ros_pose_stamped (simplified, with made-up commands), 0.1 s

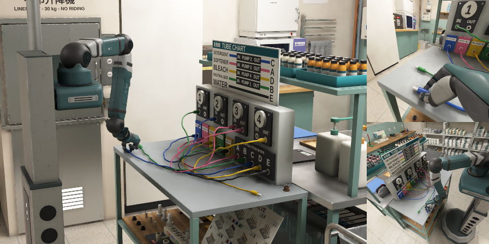R 364 313 14, -4 56 -83, 100 8 1, 2, tips 17 35 124, 16 59 125, 6 43 73. Camera -392 -2022 707, 40 89 -22, 91 -41 0
pose: {position: {x: 0.3635, y: 0.3128, z: 0.0135}, orientation: {x: -0.647, y: -0.704, z: -0.201, w: 0.214}}
gripper: {position: 0.0018}
thumb: {thumb_x: 0.0174, thumb_y: 0.0345, thumb_z: 0.1242}
index: {index_x: 0.0157, index_y: 0.0592, index_z: 0.1249}
middle: {middle_x: 0.0062, middle_y: 0.0435, middle_z: 0.0727}

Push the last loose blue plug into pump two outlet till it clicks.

pose: {position: {x: 0.3621, y: 0.3123, z: 0.0109}, orientation: {x: -0.648, y: -0.704, z: -0.197, w: 0.214}}
gripper: {position: 0.0000}
thumb: {thumb_x: 0.0182, thumb_y: 0.0621, thumb_z: 0.1121}
index: {index_x: 0.0208, index_y: 0.0329, index_z: 0.1128}
middle: {middle_x: 0.0062, middle_y: 0.0435, middle_z: 0.0698}
